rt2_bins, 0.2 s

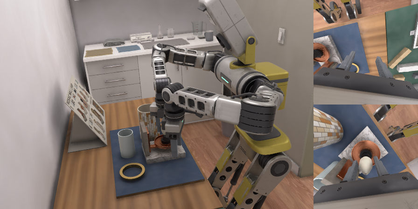R 375 -27 930, 0 0 -100, -90 44 0, 46. L 375 224 993, 0 0 -100, 38 92 0, 62. Base. Camera 531 1052 1551, -11 -90 -42, -99 15 -8

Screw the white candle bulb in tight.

0 128 128 127 128 129 128 148 128 128 128 128 128 128 112 128 128 128
